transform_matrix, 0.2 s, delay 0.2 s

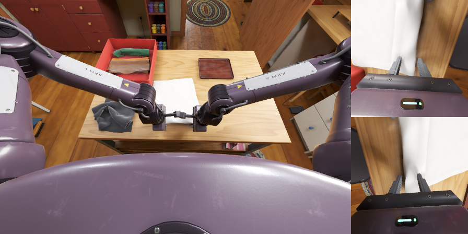R 377 -91 25, 34 14 -93, 94 0 34, 42. L 382 56 25, 34 -14 -93, -94 0 -34, 44. Base. Head 0 63. Camera 98 0 603, 46 0 -89, 0 -100 0
right matrix: -0.048 0.940 0.338 0.377 0.990 0.000 0.141 -0.091 0.132 0.342 -0.930 0.025; gripper: 0.042
left matrix: -0.046 -0.939 0.341 0.382 -0.990 -0.003 -0.140 0.056 0.132 -0.344 -0.930 0.025; gripper: 0.044
base: 0.000 0.000 0.000
head: -0.001 1.100

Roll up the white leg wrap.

right matrix: -0.047 0.939 0.340 0.374 0.990 -0.001 0.141 -0.091 0.133 0.343 -0.930 0.023; gripper: 0.036
left matrix: -0.046 -0.939 0.342 0.380 -0.990 -0.003 -0.140 0.056 0.132 -0.345 -0.929 0.023; gripper: 0.038
